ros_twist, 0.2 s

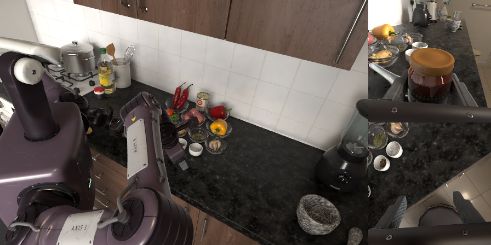R 411 11 231, 35 27 -90, 27 -95 -18, 76. L 304 334 75, 86 -49 -17, -49 -87 0, 61. Camera 267 -521 792, 22 76 -61, 97 -23 6

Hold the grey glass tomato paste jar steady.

right_twist: {linear: {x: 0.043, y: 0.055, z: -0.051}, angular: {x: -0.08, y: 0.35, z: -0.62}}
right_gripper: {position: 0.076}
left_twist: {linear: {x: 0.096, y: -0.224, z: -0.004}, angular: {x: -0.01, y: -0.01, z: -0.28}}
left_gripper: {position: 0.051}
